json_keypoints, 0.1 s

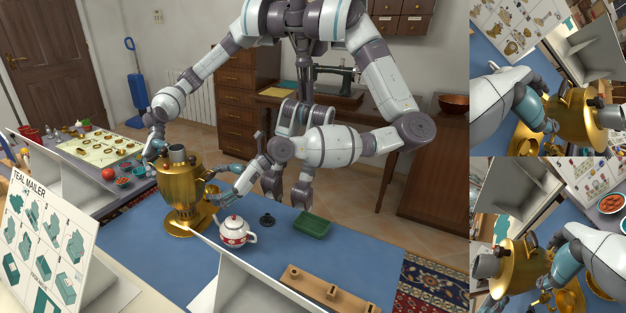R 701 -159 128, 2 96 -30, 83 -18 -53, 78, tips 21 9 154, 30 107 154, 6 108 155. L 680 62 124, 33 -90 -28, -73 -43 54, 78, tips 21 -9 153, 30 -107 154, 6 -107 154. Base. Camera 1222 633 662, -66 -57 -49, -64 77 -4
{"right": {"points": [699.5, -273.7, 163.8, 660.8, -150.3, 154.6, 742.0, -167.8, 102.1], "thumb": [21.3, 8.7, 153.7], "index": [29.7, 107.0, 154.5], "middle": [5.7, 107.8, 154.7]}, "left": {"points": [640.5, 170.7, 158.3, 644.1, 41.4, 150.6, 715.1, 83.6, 98.0], "thumb": [21.3, -8.7, 153.5], "index": [30.1, -106.9, 154.4], "middle": [6.2, -107.1, 154.1]}, "base": [0.0, 0.0, 0.000]}

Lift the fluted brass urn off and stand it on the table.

{"right": {"points": [700.7, -265.2, 157.5, 663.9, -141.1, 151.1, 744.4, -158.4, 98.5], "thumb": [21.4, 9.1, 153.7], "index": [29.7, 106.5, 154.7]}, "left": {"points": [640.5, 171.0, 158.6, 643.8, 41.6, 151.1, 715.3, 83.9, 98.3], "thumb": [21.4, -8.3, 153.5], "index": [30.1, -107.1, 154.4], "middle": [5.7, -107.4, 154.2]}, "base": [-0.1, 0.0, 0.000]}
